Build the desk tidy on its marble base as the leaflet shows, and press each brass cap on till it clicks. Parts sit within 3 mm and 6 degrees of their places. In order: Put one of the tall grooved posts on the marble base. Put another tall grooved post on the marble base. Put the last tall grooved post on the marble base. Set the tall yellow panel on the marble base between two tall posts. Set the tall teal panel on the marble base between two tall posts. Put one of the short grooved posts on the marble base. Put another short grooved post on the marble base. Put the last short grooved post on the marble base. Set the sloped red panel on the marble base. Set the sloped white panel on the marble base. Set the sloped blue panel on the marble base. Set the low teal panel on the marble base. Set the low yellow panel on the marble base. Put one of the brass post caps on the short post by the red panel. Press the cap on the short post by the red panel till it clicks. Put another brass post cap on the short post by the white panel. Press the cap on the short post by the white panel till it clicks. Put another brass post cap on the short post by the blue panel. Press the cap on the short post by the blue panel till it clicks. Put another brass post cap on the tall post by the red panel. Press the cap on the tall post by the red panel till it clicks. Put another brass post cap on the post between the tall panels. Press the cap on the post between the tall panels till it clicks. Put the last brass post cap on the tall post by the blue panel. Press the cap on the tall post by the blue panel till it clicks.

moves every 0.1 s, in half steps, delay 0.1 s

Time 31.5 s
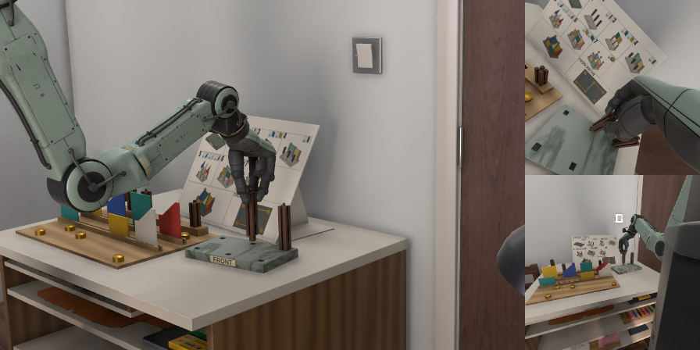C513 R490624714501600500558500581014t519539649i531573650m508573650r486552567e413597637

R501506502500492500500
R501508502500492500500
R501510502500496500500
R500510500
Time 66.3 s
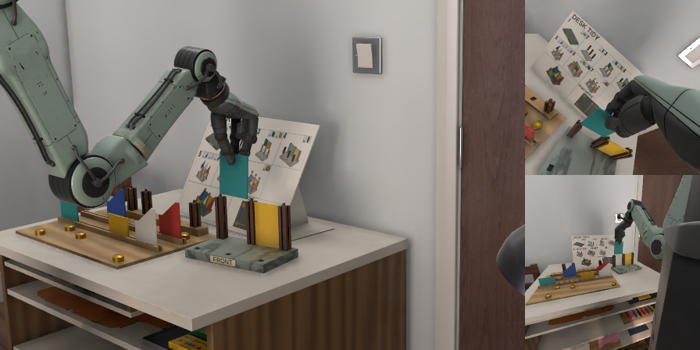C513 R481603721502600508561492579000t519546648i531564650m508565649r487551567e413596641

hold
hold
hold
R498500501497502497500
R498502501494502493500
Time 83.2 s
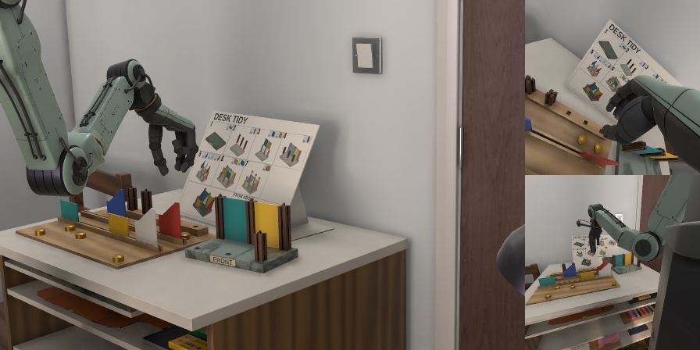C513 R441615756501600501574499567029t519532648i531580650m508580650r487548579e398594657

R439532586500496500500
R443530578500496500500
R448530573500496500500
R459528560502496499500
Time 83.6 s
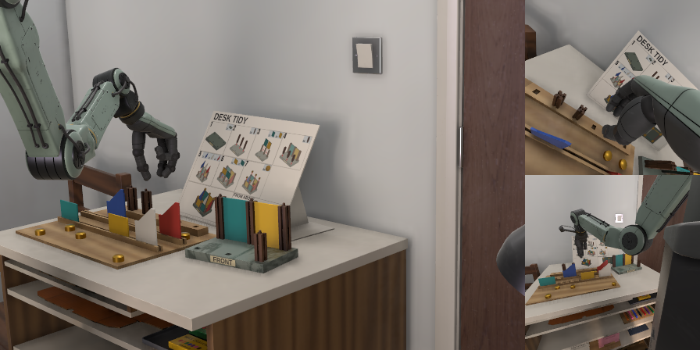C513 R428622774500600499572500570029t519532648i531580650m508580650r487548579e394588669

R470524542
R484518523502498501500
R494512510
hold
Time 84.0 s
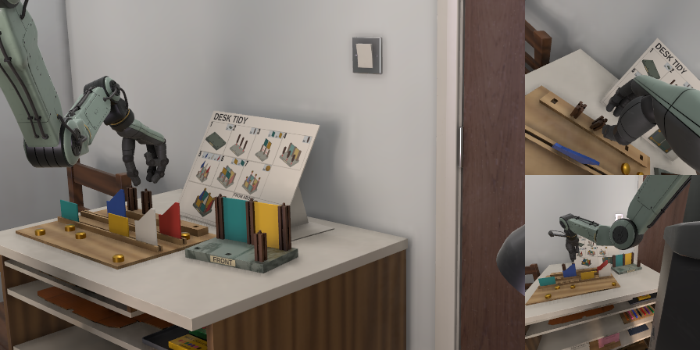C513 R420627784500600499570500571029t519532648i531580650m508580650r487548579e392584675

R500504500
hold
hold
hold
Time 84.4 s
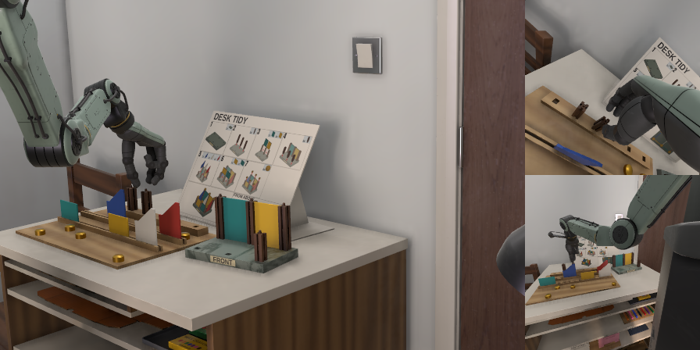C513 R420629785500600500570500571029t519532648i531580650m508580650r487548579e392584675

R502508499500502500500
R502520499
R502534501
R502542501500502500500i500499500m500499500
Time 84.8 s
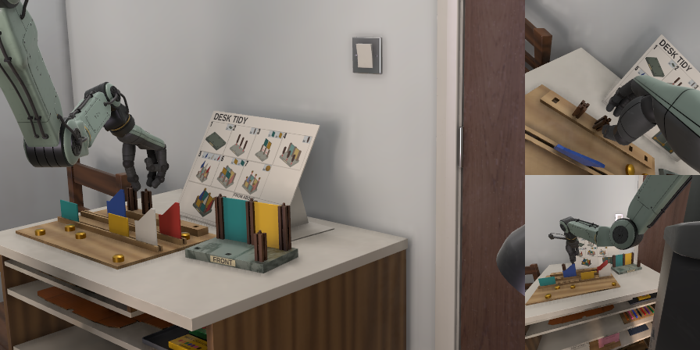C513 R420632785500600500571500571029t519532648i531580650m508580650r487548579e392584675

R502532499t500504500i500496500m500496500
R500518500
Ri500495500m500496500
Rt500503500i500495500m500496500
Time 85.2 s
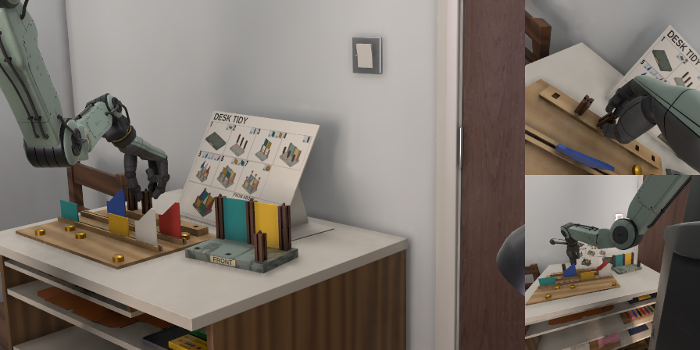C513 R421638785500600500571500570023t519535648i531577650m508577650r487548579e392584675

Ri500495500m500496500
Rt500503500i500495500m500495500
Rt500498500i500499500m500495500
Rt500502500i499499500m500499500
